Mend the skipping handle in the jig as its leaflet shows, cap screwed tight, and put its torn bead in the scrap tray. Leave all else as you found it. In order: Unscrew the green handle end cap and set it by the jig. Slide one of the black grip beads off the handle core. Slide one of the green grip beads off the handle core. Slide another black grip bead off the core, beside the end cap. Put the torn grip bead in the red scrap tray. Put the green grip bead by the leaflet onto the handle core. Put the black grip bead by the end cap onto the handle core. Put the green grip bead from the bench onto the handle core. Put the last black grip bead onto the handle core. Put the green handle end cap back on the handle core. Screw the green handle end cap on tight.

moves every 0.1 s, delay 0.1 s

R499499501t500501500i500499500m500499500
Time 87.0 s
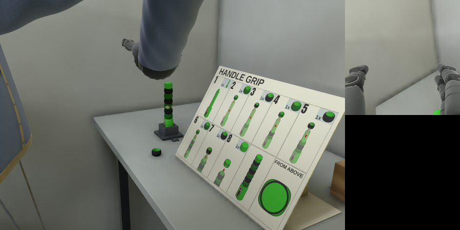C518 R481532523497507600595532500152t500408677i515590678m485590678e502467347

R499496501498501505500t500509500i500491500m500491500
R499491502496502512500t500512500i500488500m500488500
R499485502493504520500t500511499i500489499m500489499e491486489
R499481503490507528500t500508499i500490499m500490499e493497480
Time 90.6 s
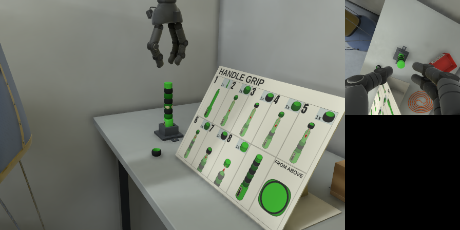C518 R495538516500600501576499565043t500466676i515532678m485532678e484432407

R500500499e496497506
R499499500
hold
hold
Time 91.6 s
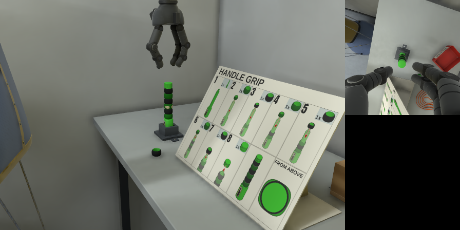C518 R495538516500600500579500561043t500466676i515532678m485532678e483431408

R498510499t500504500i500495500m500495500
R497519498
R497524498t500504500i500495500m500495500
R498523498i500499500m500499500
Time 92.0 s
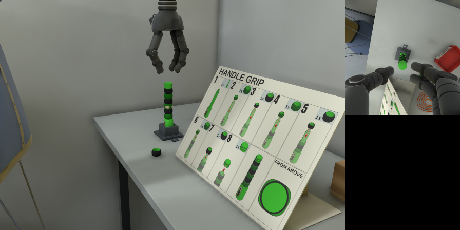C518 R495545515500600500579500561035t500470676i515527678m485527678e486436408

R498519499t500508498i500494499m500494499
R498514500t500504500i500495500m500495500e505507502
R498511501t500503500
R498509501t500502501i500496500m500496500
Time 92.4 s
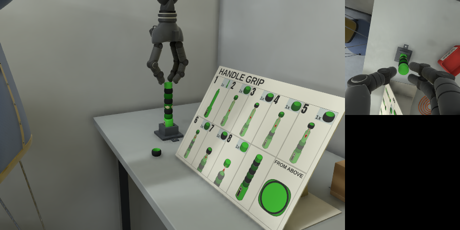C518 R494553515500600500579500561025t500475676i515523678m485523678e489439408

R499506500t500503500i500496500m500496500
R499502500t500504500i500496500m500496500
Rt500504500i500496500m500496500
Rt500499500i500496500m500501500
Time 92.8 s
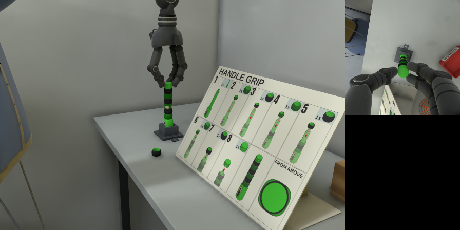C518 R494554515500600500579500561018t500478676i515519678m485520678e489440408

R499499501500497500500t500501500i500499500m500499500
R500499500500479500500t500511496i500493497m500491497
R500499500500461500500t500520492i500487495m500485495e490487503
R500499500500452500500t500516493i500489495m500488495
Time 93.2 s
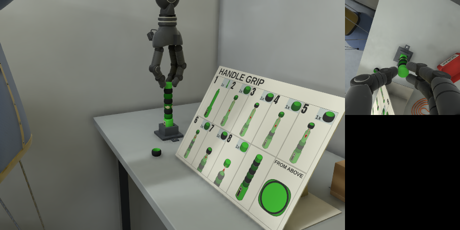C518 R495555514500600500558500582015t500480676i515517677m485518678e487437409

R499498500500450500500t500517493i500487495m500486494e486484504
R500498500500450500500t500519492i500486495m500484494
R500498500500450500500i500486495e486484505
R501498501501450500500t500522490i500485494m500482493e485483505
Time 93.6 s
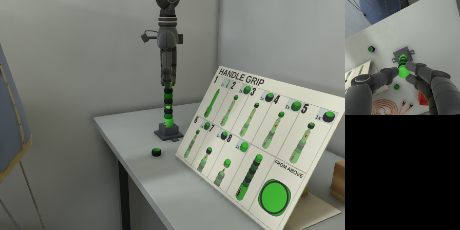C518 R495554514500600499487501599013t500481675i515515677m485518678e481430411

R501498501501449500500t500524488i500483492m500479491
R500498501500449500500e483484508
R500498501500448500500
R500498502500448500500i500483493e481484510
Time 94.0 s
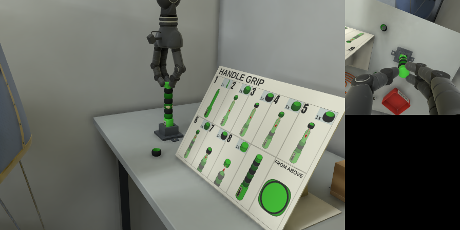C518 R495554515500600500421500562013t500481675i515515677m485518677e473422414

R500498502501448500500
R499498502501448500500e480485511
R499498501500448500500
R499498502500447499500
